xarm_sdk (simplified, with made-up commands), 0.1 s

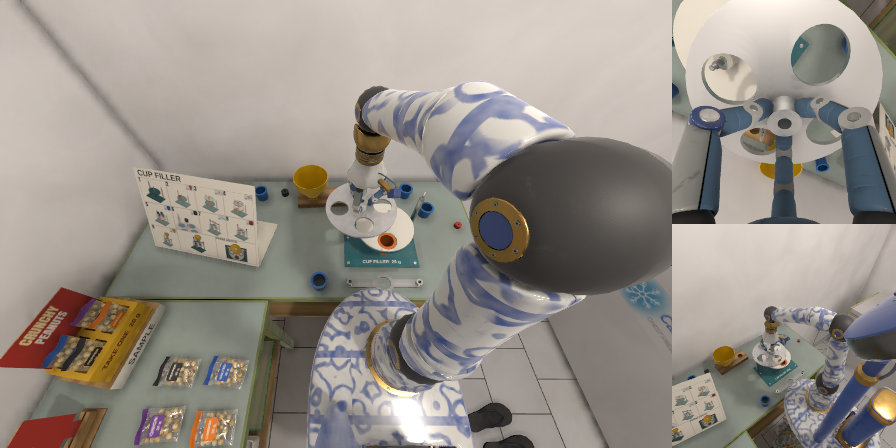R 402 85 294, 0 0 -100, -9 100 0, 24, tips 0 -20 145, 17 10 145, -18 10 146. Base. Camera 12 152 756, 57 0 -82, 1 -100 0
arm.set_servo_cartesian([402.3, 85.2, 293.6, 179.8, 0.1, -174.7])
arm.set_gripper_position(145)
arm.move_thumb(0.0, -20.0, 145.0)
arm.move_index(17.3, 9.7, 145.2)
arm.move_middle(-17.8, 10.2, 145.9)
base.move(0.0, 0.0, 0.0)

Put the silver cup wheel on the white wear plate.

arm.set_servo_cartesian([425.8, 29.4, 294.4, 179.8, 0.1, -177.7])
arm.set_gripper_position(58)
arm.move_thumb(0.0, -1.5, 135.4)
arm.move_index(-6.5, -2.5, 130.3)
arm.move_middle(7.1, -4.9, 129.1)
base.move(0.2, 0.1, 0.0)
